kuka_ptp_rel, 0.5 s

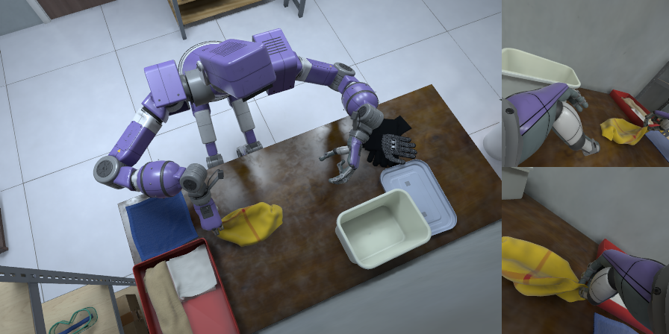R joints 106 56 -63 127 52 -88 63, 525 -174 81, 4 0 -100, 100 1 4, 0, tips 16 43 122, 23 58 125, 6 56 124, -10 43 56. L joints 40 60 16 116 103 -62 39, 489 245 154, 0 -87 -50, -100 0 0, 69, tips 15 -5 125, 24 -89 125, 7 -89 126, -10 -40 66. Torso joints 265. Base. Camera 768 -129 1200, -33 11 -94, 33 94 0

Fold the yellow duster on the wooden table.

R: PTP_REL {A1 8.33, A2 -5.36, A3 2.12, A4 -3.27, A5 5.37, A6 -6.08, A7 -1.39}
R: GRIP(0.4)
L: PTP_REL {A1 1.02, A2 -1.63, A3 -2.14, A4 -0.65, A5 -0.06, A6 1.45, A7 -0.30}
L: GRIP(69.3)
L: SET_thumb({thumb_x 0.0, thumb_y -0.2, thumb_z 0.0})
